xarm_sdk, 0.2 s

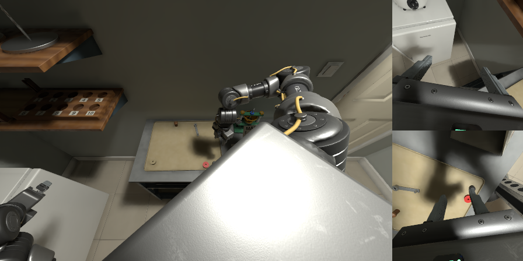R 320 -410 172, 0 0 -100, -100 10 0, 51. L 512 324 337, 69 21 -69, 29 -96 0, 110. Base. Head -41 54. Camera 106 -48 810, 45 -38 -81, -65 -76 0
right.set_servo_cartesian([320.0, -410.1, 172.4, -179.9, 0.0, -95.7])
right.set_gripper_position(391)
left.set_servo_cartesian([511.9, 323.5, 337.4, -179.6, -46.0, 16.8])
left.set_gripper_position(850)
base.move(0.0, 0.0, 0.0)
head.move(-40.6, 53.8)

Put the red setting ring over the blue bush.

right.set_servo_cartesian([313.6, -354.7, 153.3, -179.9, 0.0, -78.2])
left.set_servo_cartesian([512.0, 323.5, 337.3, -179.7, -46.0, 16.8])
